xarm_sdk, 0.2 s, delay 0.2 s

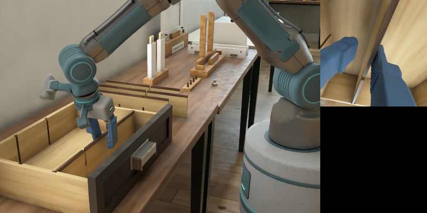R 573 149 879, -8 -33 -94, 97 -23 0, 26. Base. Camera 278 1040 1328, 14 -93 -35, -99 -15 0
arm.set_servo_cartesian([572.7, 149.5, 879.4, 180.0, 19.6, 76.8])
arm.set_gripper_position(246)
base.move(0.0, 0.0, 0.0)

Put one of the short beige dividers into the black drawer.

arm.set_servo_cartesian([572.6, 140.7, 935.0, 179.7, 19.2, 75.8])
base.move(0.1, 0.2, 0.0)
